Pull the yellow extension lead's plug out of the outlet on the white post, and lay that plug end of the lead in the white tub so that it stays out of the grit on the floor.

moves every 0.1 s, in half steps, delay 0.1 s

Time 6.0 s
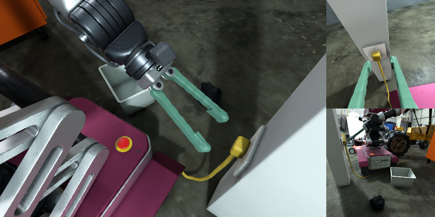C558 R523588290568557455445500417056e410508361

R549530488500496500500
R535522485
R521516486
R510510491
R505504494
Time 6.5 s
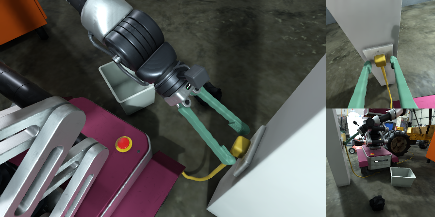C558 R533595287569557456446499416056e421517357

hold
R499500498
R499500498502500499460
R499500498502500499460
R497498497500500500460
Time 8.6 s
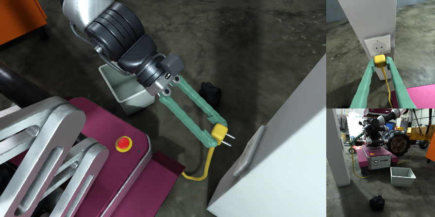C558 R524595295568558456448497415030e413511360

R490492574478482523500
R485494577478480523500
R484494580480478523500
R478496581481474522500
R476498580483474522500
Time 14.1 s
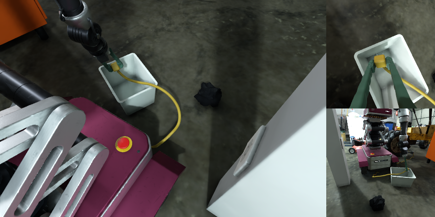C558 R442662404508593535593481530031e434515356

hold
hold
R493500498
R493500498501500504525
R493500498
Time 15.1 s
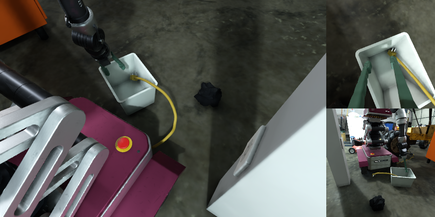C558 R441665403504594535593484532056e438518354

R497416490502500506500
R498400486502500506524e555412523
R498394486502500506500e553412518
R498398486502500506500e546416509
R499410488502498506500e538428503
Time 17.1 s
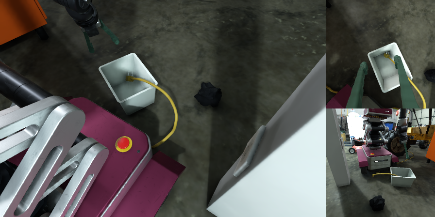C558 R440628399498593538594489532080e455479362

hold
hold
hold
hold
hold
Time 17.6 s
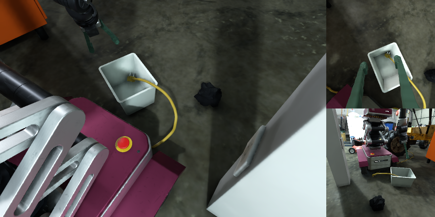C558 R440628399498593538594489532080e455479362

hold
hold
hold
hold
hold
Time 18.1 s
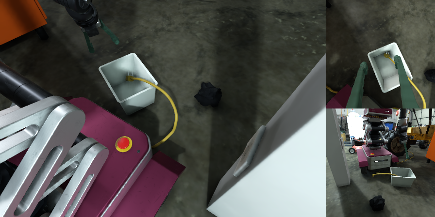C558 R440628399498593538594489532080e455479362

hold
hold
hold
hold
hold
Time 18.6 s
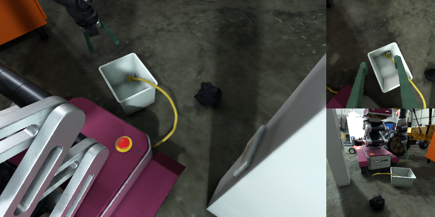C558 R440628399498593538594489532080e455479362

done
